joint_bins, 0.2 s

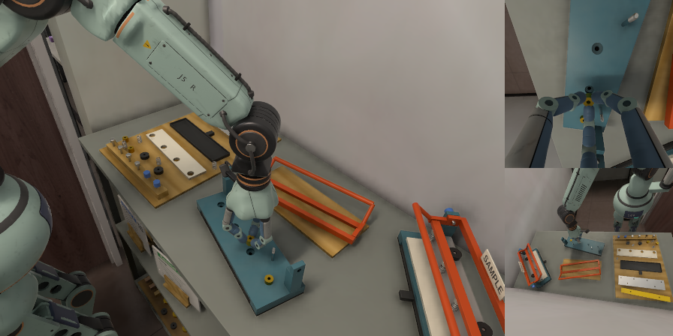R joints 47 45 84 5 48 -17, 382 -429 74, -1 0 -100, 84 -55 -1, 12, tips 0 -14 146, 12 7 146, -13 7 146. Torso joints 304. Base. Camera 86 -763 614, 51 58 -63, 76 -65 3

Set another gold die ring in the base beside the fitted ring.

129 131 129 131 122 125 0 128 128 128 128 128 128 128 128 128 128 128 128 128
